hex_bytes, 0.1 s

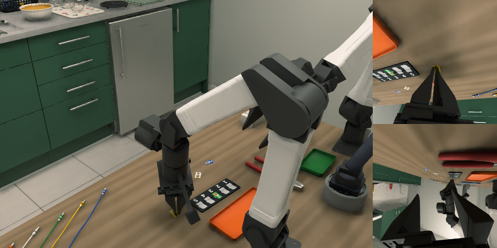R 189 547 876, -82 47 -33, 49 28 -82, 75. L -22 616 653, -4 96 28, -99 1 -16, 6. Camera 630, 0 50 87, 100 0 0

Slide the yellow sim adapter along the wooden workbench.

8008008008008008000007ED8128047F180F790ECE
